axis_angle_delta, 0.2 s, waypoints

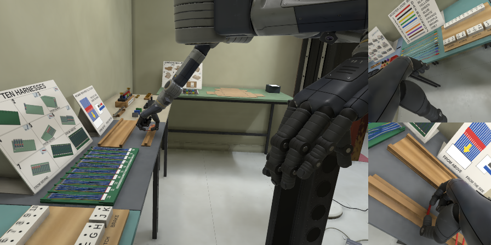R 329 -527 19, 0 0 -100, 96 -29 0, 12, tips 17 27 106, 18 64 108, 7 43 73, -10 40 64, -22 39 58. L 302 380 274, 0 0 -100, -100 0 0, 96, tips 15 12 123, 21 -106 124, 4 -106 125, -13 -107 122, -28 -104 102. Base. Camera 559 603 411, -33 -90 -28, -94 33 4

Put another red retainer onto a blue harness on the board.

right position: 1.8 3.0 0.0; rotation: 0.01 -0.03 1.00 9.4; gripper: 1.1; thumb: 0.0 0.1 0.0; index: 0.0 -0.1 0.0; middle: 0.0 0.0 0.0; ring: 0.0 0.0 0.1; little: 0.0 0.0 0.0
left position: 0.0 0.0 0.0
base: 0.0 0.0 0.0
